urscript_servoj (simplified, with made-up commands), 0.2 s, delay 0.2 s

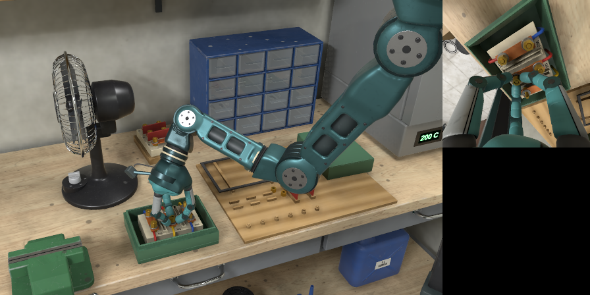R joints -12 21 88 38 -96 113, 491 153 75, 0 0 -100, -5 -100 0, 17, tips 0 -17 152, 14 8 152, -14 8 153. Torso joints 824. Base. Camera -112 836 833, 48 -70 -53, -82 -57 2
servoj([-0.2035, 0.3720, 1.5317, 0.6701, -1.6694, 1.9768])
rq_move(227)
set_thumb([0.000, -0.017, 0.152])
set_index([0.014, 0.008, 0.152])
set_middle([-0.014, 0.008, 0.153])
set_torso([0.824])
set_base([0.000, 0.000, 0.0000])

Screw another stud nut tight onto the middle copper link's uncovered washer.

servoj([-0.1967, 0.4719, 1.3672, 0.7316, -1.9060, 1.5969])
rq_move(255)
set_thumb([0.000, -0.007, 0.147])
set_index([0.001, 0.001, 0.144])
set_middle([0.002, -0.001, 0.143])
set_base([0.000, 0.000, 0.0001])
